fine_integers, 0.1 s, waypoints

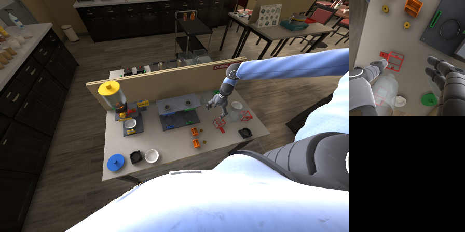R 564 -479 181, 0 0 -100, 92 40 0, 99, tips 0 -62 176, 15 60 178, -15 60 178. Base. Head -15 56. Camera 124 -28 935, 54 -14 -83, -26 -97 0
56446,-47882,18109,-17260,-26224,-49,9928,0,-6155,17637,1517,6040,17800,-1517,6008,17795,0,0,0,-2605,9766

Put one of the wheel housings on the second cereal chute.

54269,-53167,13196,-19903,-24352,-48,9952,0,-6136,17623,1517,6077,17799,-1517,6017,17775,-24,67,8,-2570,9759
